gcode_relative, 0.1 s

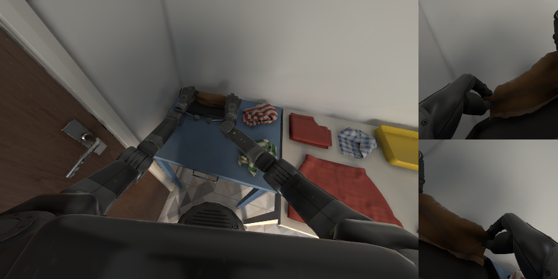R 702 -54 835, 85 -6 -53, 52 -9 85, 0, tips 14 39 126, 24 51 126, 7 52 127, -10 43 55, -22 42 50. L 737 147 834, 82 -23 -53, -53 9 -85, 0, tips 15 -42 124, 24 -53 126, 7 -52 125, -10 -43 56, -22 -41 51. Base. Head 5 55. Camera 83 7 1372, 54 5 -84, 9 -100 0

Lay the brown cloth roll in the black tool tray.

T1 G91 G1 X-0.9 Y0.7 Z-1.7 A0.4 B0.1 C0.0 S0.0
T2 G91 G1 X-1.5 Y0.5 Z-2.0
